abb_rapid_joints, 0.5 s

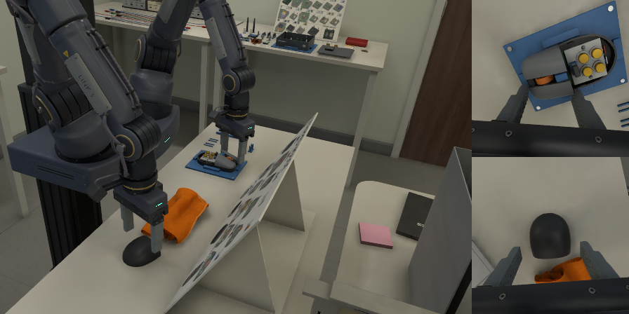R joints 22 20 -3 119 -29 36 -72, 353 -356 848, 0 0 -100, -94 34 0, 80. L joints -44 44 -28 115 1 32 86, 385 69 834, 0 0 -100, -90 43 0, 59. Torso joints 489. Base. Camera 725 -910 1413, -28 83 -49, 93 36 7
T_ROB_R: MoveAbsJ [22.1,19.7,-3.1,119.1,-29.4,35.9,-71.9], vmax, fine, tool0;
T_ROB_R: g_MoveTo 79.7;
T_ROB_L: MoveAbsJ [-44.2,44.5,-28.0,114.9,1.3,32.1,85.6], vmax, fine, tool0;
T_ROB_L: g_MoveTo 58.8;
Set_torso [488.7];
Set_base [0.0,0.0,0.0];

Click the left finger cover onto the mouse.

T_ROB_L: MoveAbsJ [-44.2,44.5,-27.9,114.9,1.3,32.1,85.7], vmax, fine, tool0;
T_ROB_L: g_MoveTo 73.8;
